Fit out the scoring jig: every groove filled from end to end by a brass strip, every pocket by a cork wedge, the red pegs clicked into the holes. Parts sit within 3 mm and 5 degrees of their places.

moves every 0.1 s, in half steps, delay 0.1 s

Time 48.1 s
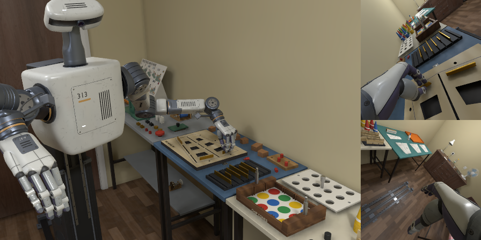C520 R427596407500600500577500436096t515488623i521606624m504606625r487607622l472604602e334586423 L544679638506599489442512581009t515465624i525442626m507440624r490458557l478459551e451626650

L509456480500480500500t500501501i499499500r500501504l501502504
L516462463502462501500r500500503l500501504
L524474449504446502500i500503500m500501500r500500502l501501504
L528484438502438501500t500499500r500500502l500499503
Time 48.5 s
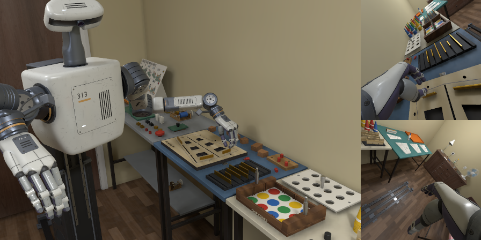C520 R427596407500600500577500436096t515488623i521606624m504606625r487607622l472604602e334586423 L546671632507599492427511567014t515468624i524438625m507439625r490460562l478461557e447625651

L529490436502436501500r500500502l501500502
L529492436502436501500r500500502l500500501
L529494439501434503500r500500502
L531498440499434502500r500500502e534576434
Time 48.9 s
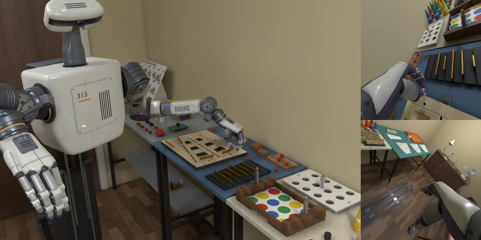C520 R427596407500600500577500436096t515488623i521606624m504606625r487607622l472604602e334586423 L552669619508600497404509528013t515467624i524439625m507439625r490460564l479461559e445629648

L531500440502434501500e546580420
L531502440502434501500e557572413
L530504441501436503500
L528512445501440503500
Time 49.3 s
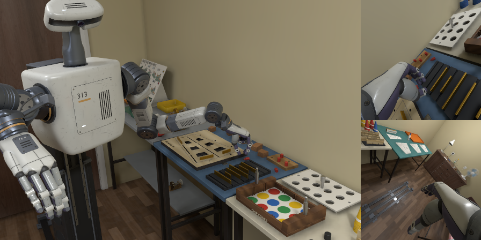C520 R427596407500600500577500436096t515488623i521606624m504606625r487607622l472604602e334586423 L558669606508600501402508480013t515467624i524439625m507439625r490460566l478461559e455644632

L525518450501446503500
L517524466501462503500
L507526483502480501500
L503520495
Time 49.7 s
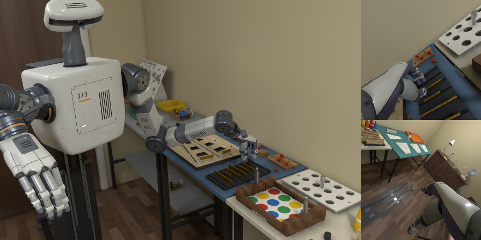C520 R427596407500600500577500436096t515488623i521606624m504606625r487607622l472604602e334586423 L563673597505600503414506449013t515467624i524439625m507439625r490460566l478461559e466653615

L500508500
hold
hold
L502508501500498500500
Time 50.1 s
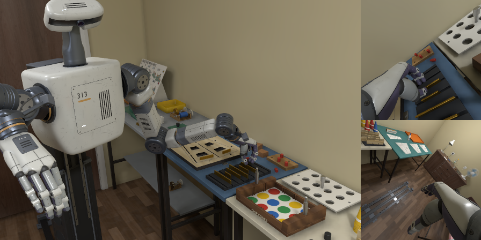C520 R427596408500600500577500436096t515488623i521606624m504606625r487607622l472604602e334586423 L563675596505600504415506448013t515467624i524439625m507439625r490460566l478461559e466654614

L501514503
L499518502
L500520500
L500518500
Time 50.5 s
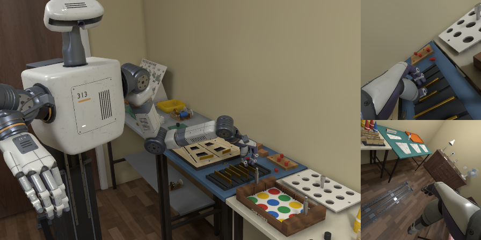C520 R427596407500600500577500436096t515488623i521606624m504606625r487607622l472604602e334586423 L563678597505600504415506447013t515467624i524439625m507439625r490460566l478461559e465654613

L500514500
L500508500
hold
hold
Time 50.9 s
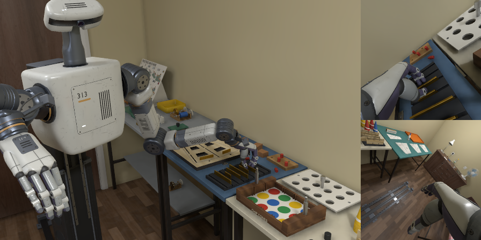C520 R427596407500600500577500436096t515488623i521606624m504606625r487607622l472604602e334586423 L563680597505600504415506447013t515467624i524439625m507439625r490460566l478461559e464654613

Lt500495500i500505500m500505500
hold
Lt500495500i500505500m500505500
Lt500495500i500505500m500506500
Lt500496500i500505500m500505500
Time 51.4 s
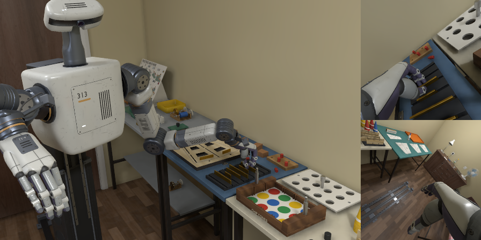C520 R427596407500600500577500436096t515488623i521606624m504606625r487607622l472604602e334586423 L563680597505600504415506447003t515462624i524444625m507444626r490460566l478461559e464654613

Lt500499500m500501500
Lt502479491i497509496m499509494r500500499l501500499
Lt505461477i495517491m498518488r500500497l501500497
L500500500t509450463i493524485m497525482
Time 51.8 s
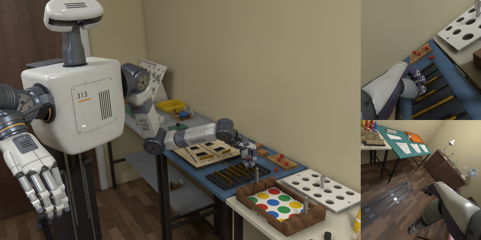C520 R427596407500600500577500436096t515488623i521606624m504606625r487607622l472604602e334586423 L563680597505600504415506447000t515461624i524447625m507447625r490460566l479461559e464654613

L500492500t508453465i494525485r500500497
L500482500i493526485m498526482r500500497l501500497
L499466502t508454466r500500497
L493456508r500500497e510492515
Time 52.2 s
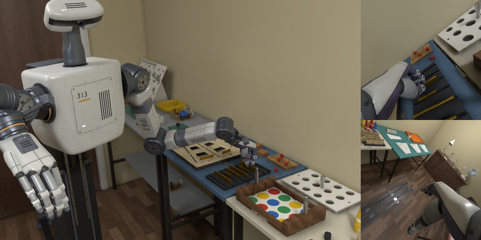C520 R427596407500600500577500436096t515488623i521606624m504606625r487607622l472604602e334586423 L563678597505600504415506447000t515458623i524447625m506446625r490460562l479461555e465654613

L470456543i493526485r500500497l500500498
L442464580
L427474599503502499500
L425482603r499499498l500499499
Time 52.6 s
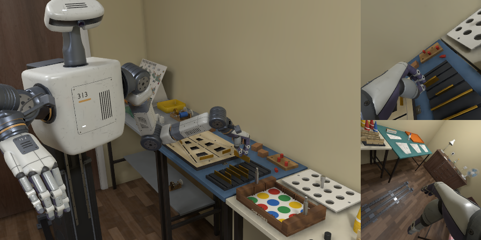C520 R427596407500600500577500436096t515488623i521606624m504606625r487607622l472604602e334586423 L555670608505600504415507447000t515458623i524447625m506447625r491460559l479461553e460652619

L425490603503502499500e402468549
L427494603504502500500e400462545
L427496603504502500500r500499499l500499499e399458533
L427496603503502499500e403456522
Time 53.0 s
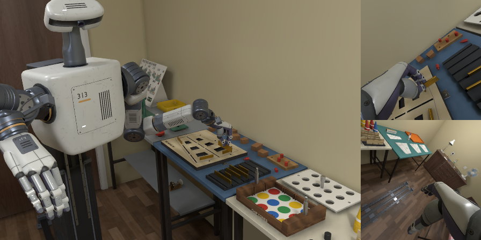C520 R427596407500600500577500436096t515488623i521606624m504606625r487607622l472604602e334586423 L539667631506600506414508449000t515458623i524446625m506447625r490460557l479460552e439646630

L425498603503502499500e405452518
L425500603504502500500t508454467m498526482r500498499l500499499
L425502603
L425504603503502499500
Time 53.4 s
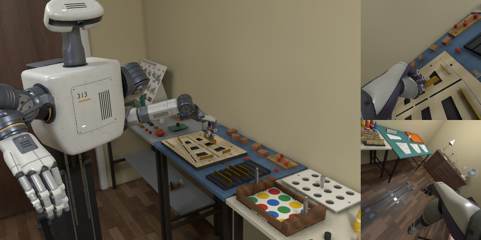C520 R427596407500600500577500436096t515488623i521606624m504606625r487607622l472604602e334586423 L523667653506599509414510451000t515458623i524447625m506447625r490458556l478459551e419635634

L429506600504502497500
L431510596e452472487
L441514582503500499500e474506472
L454520562503500499500e487514474
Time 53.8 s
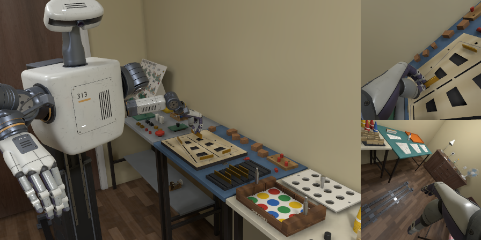C520 R427596408500600500577500436096t515488623i521606624m504606625r487607622l472604602e334586423 L508669674508599510413511452000t515458623i524447625m506447625r490457556l478458551e405626635

L473528536e495510484
L490532515e500508491
L498522504e503508495
L500508500e501504498
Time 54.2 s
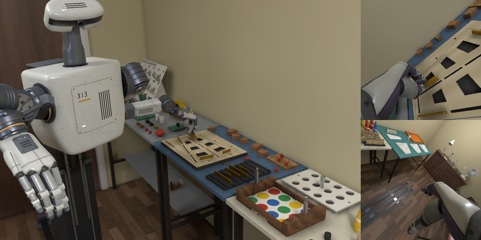C520 R427596407500600500577500436096t515488623i521606624m504606625r487607622l472604602e334586423 L504675681508599511413512452000t515458623i524447625m506447625r490457556l478458551e404628631

hold
hold
L498504499503502499500
L496510498505502496500
L496512498
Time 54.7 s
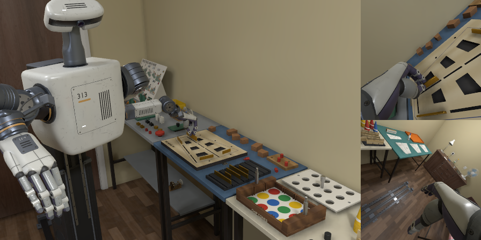C520 R427596407500600500577500436096t515488623i521606624m504606625r487607622l472604602e334586423 L504675681508599512413513453000t515458623i524447625m506447625r490457556l478458551e404629630

L499512497
L504508497
L505506496
L502506496498500499500
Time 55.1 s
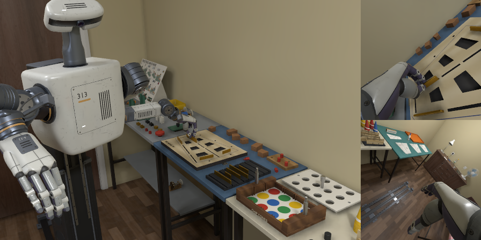C520 R427596407500600500577500436096t515488623i521606624m504606625r487607622l472604602e334586423 L504678681510599513413515453000t515458623i524447625m506447625r490457556l478458551e403630628

L498508499495500497500
L497510501493500496500
L498510504493500496500
L499508502
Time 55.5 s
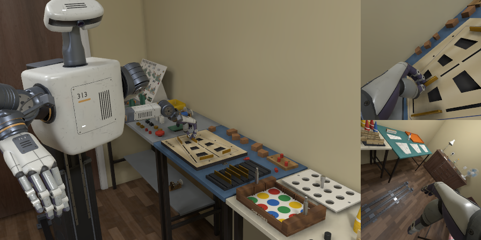C520 R427596408500600500577500436096t515488623i521606624m504606625r487607622l472604602e334586423 L504679681512599510413515452000t515458623i524447625m506446625r490457556l478458551e403630628

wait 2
Lt508455468i493527484
Lt505463478i495521489m498521487
Lt501486495i498507497m499508496
L498500499t500501500i500499500m500499500
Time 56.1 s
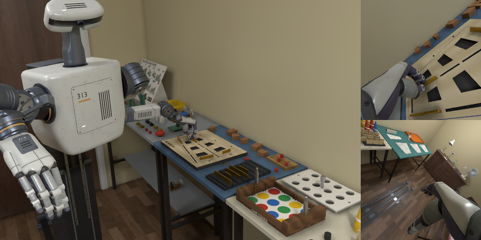C520 R427596407500600500577500436096t515488623i521606624m504606625r487607622l472604602e334586423 L504680681513599508413515452000t515459623i523446625m506446625r490457556l478458551e403630629

Lt500503500i501497500m500497500
L500498500t500505500i501496500m500496500
L500492500t500507500i500495499m500495499r500500503l500501504
L501482498t500508501i500496500r500501504l500501503
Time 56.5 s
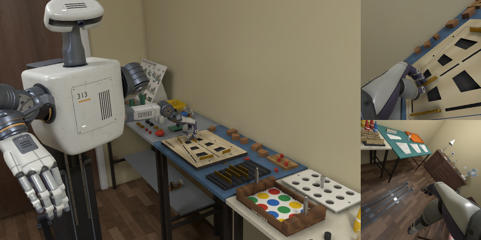C520 R427596407500600500577500436096t515488623i521606624m504606625r487607622l472604602e334586423 L503680681512599508413515452005t515462623i524442625m506442626r490457556l478458551e403629629

L508468490t500504501r500502507l501502506
L517458477r500501504l500500503
L536460447499500502500t500499500r500500504l500500503
L554470415i500501500r500500502l500500502
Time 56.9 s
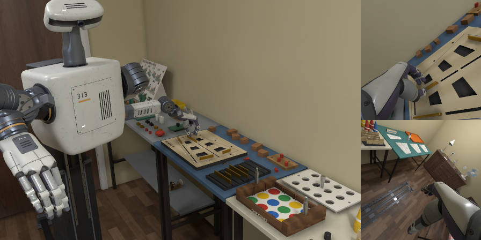C520 R427596408500600500577500436096t515488623i521606624m504606625r487607622l472604602e334586423 L506673677512599508413515452014t515468624i524439625m506439625r490459562l478460556e403629629

L565482399497498501500r500500502
L567488395496498503500r500500502
L564492396r500500502l501500501
L563494398498500504500r500501501
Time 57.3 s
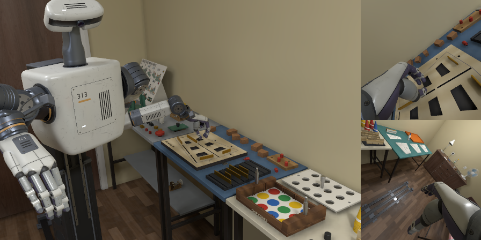C520 R427596407500600500577500436096t515488623i521606624m504606625r487607622l472604602e334586423 L519669655511599507414513451012t515467624i524440625m506439625r490459565l478460558e411638626

L564496396498500504500r500501501
L567496395498498504500l500501501
L567498395e579522510
L564500396498500504500e581510519
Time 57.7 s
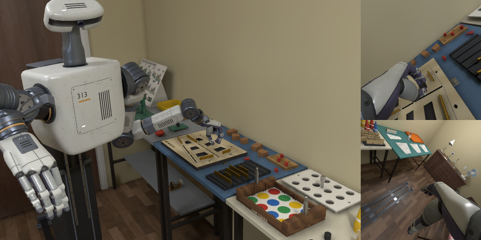C520 R427596407500600500577500436096t515488623i521606624m504606625r487607622l472604602e334586423 L533668633509599506414510450012t515467624i524440625m506439625r490460566l479461559e426648621

L563504398498500504500e588520494
L563504398496500503500e592530466
L563506398496500503500e590528456
L560510403e583522452
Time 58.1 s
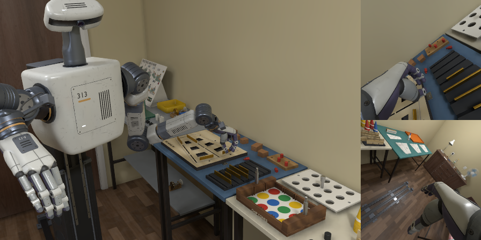C520 R427596408500600500577500436096t515488623i521606624m504606625r487607622l472604602e334586423 L546669611507600504414508450012t515467624i524440625m506439625r490460566l479461560e445652619

L551512421499500502500e567516457
L538516439e548512463
L523522462497498501500e522508476
L511526481
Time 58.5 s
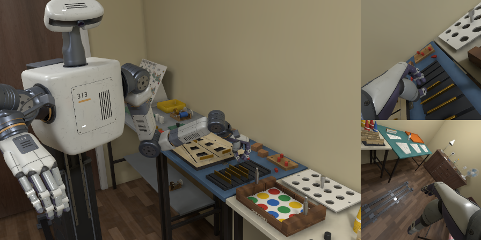C520 R427596407500600500577500436096t515488623i521606624m504606625r487607622l472604602e334586423 L555672595505600504414507449012t515467624i524440625m506439625r490460566l479461560e459656610

L503518495
hold
hold
hold
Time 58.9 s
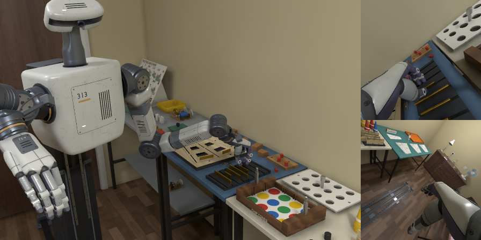C520 R427596407500600500577500436096t515488623i521606624m504606625r487607622l472604602e334586423 L556675593505600503414506448012t515467624i524440625m506439625r490460566l479461560e460657608

L501508498
L503516499500498500500
L503520499
L503520499
L501518498
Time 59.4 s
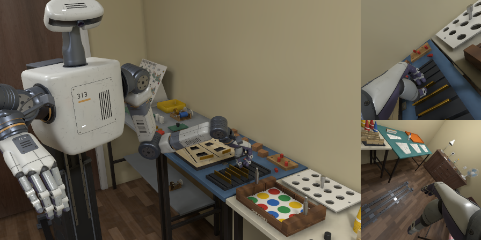C520 R427596407500600500577500436096t515488623i521606624m504606625r487607622l472604602e334586423 L557677593505600503415506448012t515467624i524440625m506439625r490460566l479461560e459657608

L501514498
hold
L500502500
hold
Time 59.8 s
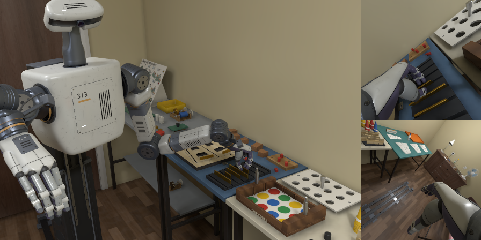C520 R427596407500600500577500436096t515488623i521606624m504606625r487607622l472604602e334586423 L557680593505600503415506448012t515467624i524440625m506439625r490460566l479461560e458657607

hold
Lt500496500i500505500m500504500
hold
Lt500496500i500505500m500504500
Lt500496500i500506500m500504500
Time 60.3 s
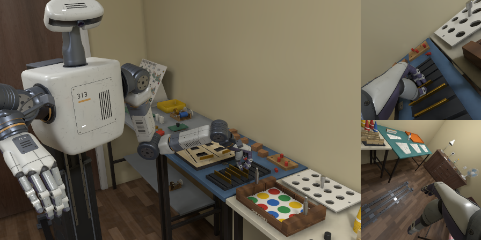C520 R427596407500600500577500436096t515488623i521606624m504606625r487607622l472604602e334586423 L557680593505600503415506448005t515464624i524444626m506442625r490460566l479461560e458657607

Lt500496500i500505500m500504500
Lt500496500i499501499m500504500
Lt500501500i499500499m500505500
Lt501489496i498508497m500504498r500500499
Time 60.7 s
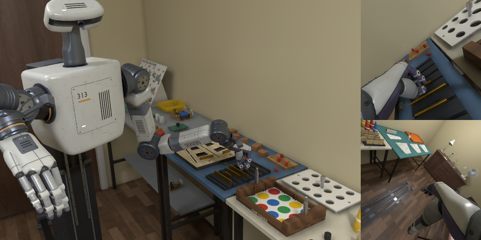C520 R427596407500600500577500436096t515488623i521606624m504606625r487607622l472604602e334586423 L557680593505600503415506448001t515462625i524446626m506446625r490460566l479461560e458657607

Lt504468485i496518493m499513492r500500497l500499498
Lt508452469i493526487m498520485l501500497
L500496500t509450464i491527485m498523484r500500497
L500490500i489527485r500500497l501499497
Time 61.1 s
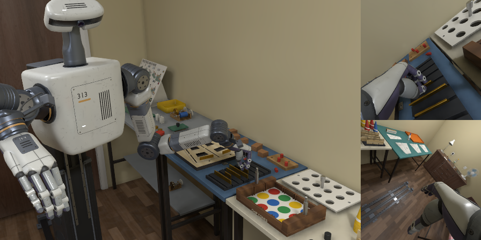C520 R427596408500600500577500436096t515488623i521606624m504606625r487607622l472604602e334586423 L557680593505600503415506448000t515460624i526448626m506448624r490460564l479461557e458657607

L500478500i490528484r500500497l501500498
L500464500r500500497l500500498
L488456518502500501500i491529483r500500497l500500498
L466456554504502500500
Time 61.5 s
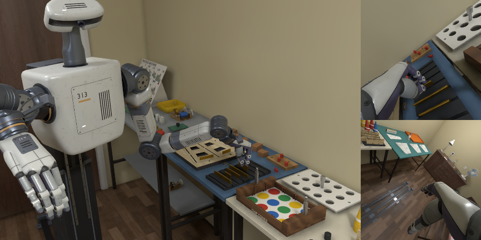C520 R427596407500600500577500436096t515488623i521606624m504606625r487607622l472604602e334586423 L557675593505600503415506448000t515460624i525448626m506447624r491460560l479461555e460657607

L447466583r499499497l500499498
L438476596504502500500e428476561
L437486598504502500500e421472557
L438492600504502500500r500499499l500499499e414468548
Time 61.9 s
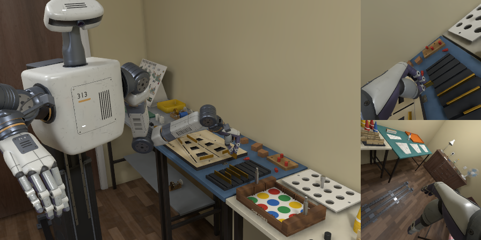C520 R427596408500600500577500436096t515488623i521606624m504606625r487607622l472604602e334586423 L546668611505600506414508449000t515460624i524448626m506447624r490460557l479459552e450654617

L437496598504502500500e412466538
L436496599506502501500e411458540
L436498599507502499500r500498499l500499499e410436555
L439502599e413430550
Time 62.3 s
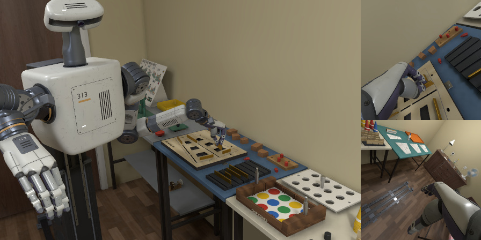C520 R427596407500600500577500436096t515488623i521606624m504606625r487607622l472604602e334586423 L532667633505599510413509451000t515460624i524448626m506447624r490459557l478459552e432646627

L439506599504502500500e418438528
L439508594506502501500e428458502
L446514582e443472491
L457520565503500499500
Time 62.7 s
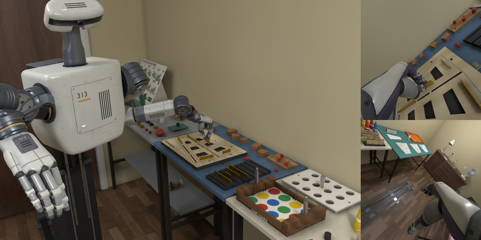C520 R427596408500600500577500436096t515488623i521606624m504606625r487607622l472604602e334586423 L520668653505599513413511453000t515460624i524448626m506447624r490457556l478458551e415633634

L474524543503500499500
L488530521i491530482
L497526505
L498514499
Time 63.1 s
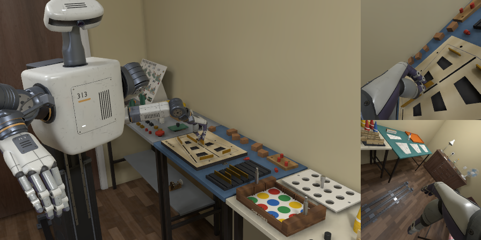C520 R427596408500600500577500436096t515488623i521606624m504606625r487607622l472604602e334586423 L515674662506599514413512453000t514460624i524448626m506447624r490457556l478458551e409631632

hold
hold
hold
L502504501493496501500
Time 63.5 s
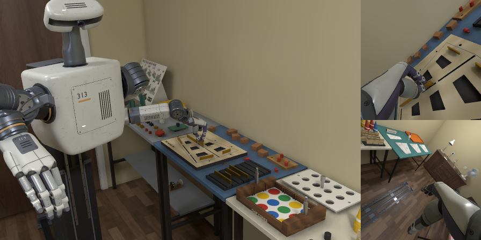C520 R427596407500600500577500436096t515488623i521606624m504606625r487607622l472604602e334586423 L515675661506599515413512453000t514460624i524448626m506447624r490457556l478458551e408631631

L504508502486494501500
L504510502
L500510500497498501500
L499508497
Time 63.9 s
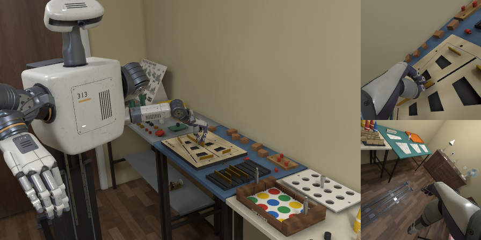C520 R427596408500600500577500436096t515488623i521606624m504606625r487607622l472604602e334586423 L515677661505600508414508450000t514460624i524448626m506447624r490457556l478458551e410632632

L500506496498500499500
L501508498495500497500
L499508502491500495500
L498510504488500493500
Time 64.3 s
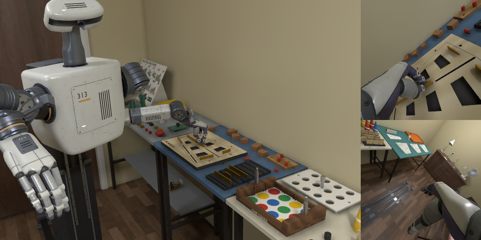C520 R427596407500600500577500436096t515488623i521606624m504606625r487607622l472604602e334586423 L515678661506600506414508449000t514460624i524448626m506447624r490457556l478458551e410632631

L498510504488500493500t510452465i491531481m498522485
L499508502
hold
hold
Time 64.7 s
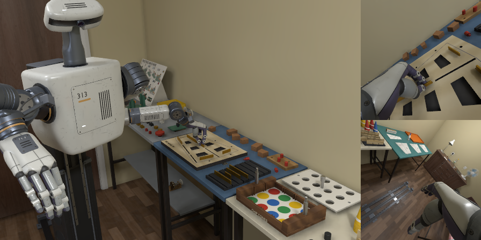C520 R427596407500600500577500436096t515488623i521606624m504606625r487607622l472604602e334586423 L515680661509600500415508449000t514460624i524448626m506447624r490457556l478458551e409631632

Lt504472487i495517493m499512494
Lt499500500i500501500m500501500
Lt500502500i500498500m500498500
Lt499503499i498494500m499496499
Lt500507499i499488500m500491499r500501502l500501501
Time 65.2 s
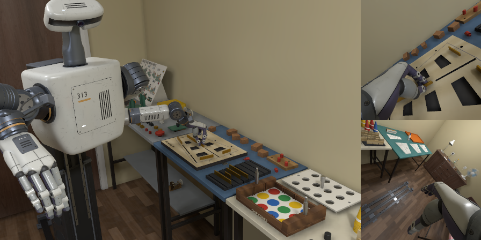C520 R427596408500600500577500436096t515488623i521606624m504606625r487607622l472604602e334586423 L515680662509600500415508449001t514462624i525447626m507446625r490457556l478458551e409631632

L500500500i499490499m499491500r500503503l501502504
Lt501504500i499496499m499496501r500502506l500501503
Lt501501501r500501504l501502505
Lt500499501i500502500m500502501l500500503
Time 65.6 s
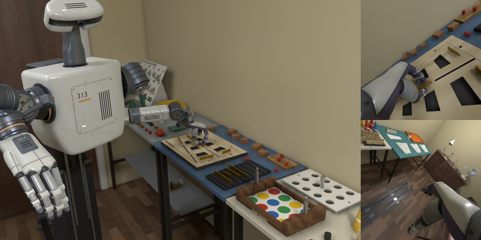C520 R427596407500600500577500436096t515488623i521606624m504606625r487607622l472604602e334586423 L515680661509600499415508449016t515468623i524437625m506437625r490460559l478459554e409631631

L500498500t500499501r500499504l500500503
L500494500t500499500l500500502
L500488500r500500502
L504476493r500500502
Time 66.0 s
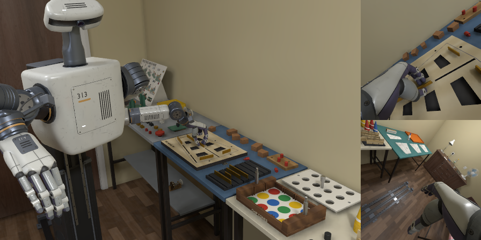C520 R427596407500600500577500436096t515488623i521606624m504606625r487607622l472604602e334586423 L515679661509600500415508449013t515467624i524439625m506439626r490459564l478460557e408631632

L510460482r500501501l500500501
L525454454
L543464419501500503500r500501501
L555478393l501501501
